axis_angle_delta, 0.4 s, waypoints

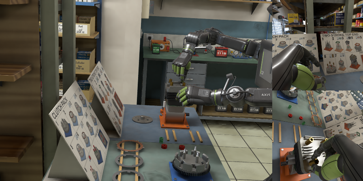R 500 -36 222, 1 0 -100, 59 81 0, 0, tips 14 35 123, 23 55 125, 6 44 65, -9 41 58, -22 41 53. L 539 305 216, 46 -63 -63, -86 -15 -48, 15, tips 15 -26 124, 15 -68 125, 6 -43 74, -10 -40 66, -21 -39 60. Base. Camera 733 1591 611, 0 -96 -27, -100 -1 5

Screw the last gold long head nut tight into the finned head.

right position: -0.1 0.1 0.1; rotation: 0.00 0.00 -1.00 40.2; gripper: 0.0; thumb: 0.6 1.8 -0.6; index: -0.3 -1.8 -0.8; middle: 0.0 0.1 -0.2; ring: -0.1 0.1 -0.1; little: 0.0 0.1 -0.2
left position: 0.0 0.1 0.0; gripper: 1.5; thumb: 0.0 0.0 0.0; index: 0.0 0.0 0.0; middle: 0.0 0.0 0.0; ring: 0.0 0.0 0.0; little: 0.0 0.0 -0.1
base: 0.0 0.0 0.0
